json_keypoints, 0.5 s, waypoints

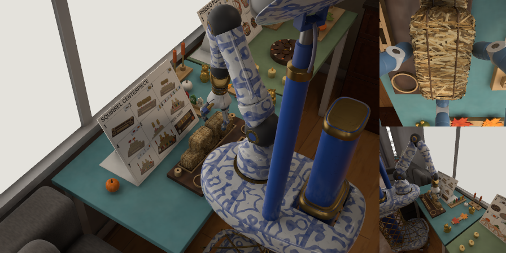R 323 -195 108, 0 0 -100, 84 -54 0, 73, tips 0 -45 146, 39 22 146, -38 22 146. Base. Camera -296 935 1320, 40 -60 -70, -84 -55 -1
{"arm": {"points": [323.4, -195.0, 227.9, 283.8, -170.0, 108.0, 362.0, -220.8, 107.8], "thumb": [0.0, -45.0, 146.4], "index": [39.0, 22.2, 146.5], "middle": [-38.3, 21.6, 146.0]}, "base": [0.0, 0.0, 0.000]}

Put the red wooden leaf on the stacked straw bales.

{"arm": {"points": [323.8, -195.6, 251.3, 287.1, -172.6, 131.4, 359.5, -219.6, 131.2], "thumb": [0.0, -40.2, 146.4], "index": [35.0, 20.3, 146.4], "middle": [-34.5, 19.9, 146.0]}}
